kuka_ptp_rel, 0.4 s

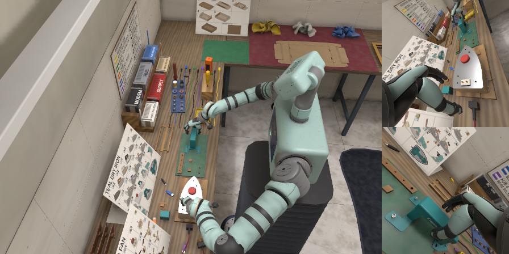R joints 7 48 -27 97 40 -56 49, 429 -343 89, 0 -1 -100, 100 0 0, 52, tips 13 7 105, 20 72 106, 6 71 105. L joints 58 65 -93 114 44 -29 49, 385 174 156, 0 0 -100, -66 75 0, 64, tips 13 -1 105, 20 -77 105, 5 -78 105. Torso joints 400. Base. Camera 275 881 1487, 9 -67 -74, -99 -12 -1

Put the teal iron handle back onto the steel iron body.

R: PTP_REL {A1 0.00, A2 -0.48, A3 -0.28, A4 -1.11, A5 -0.63, A6 1.08, A7 -0.54}
R: GRIP(52.4)
L: GRIP(63.6)
